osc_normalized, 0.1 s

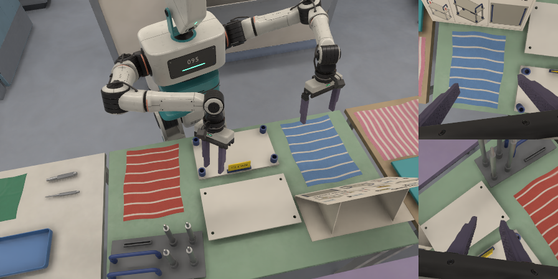R 542 -98 258, 27 -17 -95, -84 -53 -14, 50. L 506 372 258, 17 1 -99, 2 -100 0, 128. Base. Camera 1022 -284 1142, -55 20 -81, 41 91 -5

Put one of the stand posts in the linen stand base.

[0.034, -0.072, -0.003, -0.032, -0.030, 0.107, 0.22, 0.000, 0.000, 0.000, 0.000, 0.000, 0.000, -1.00, 0.000, 0.000, 0.000]
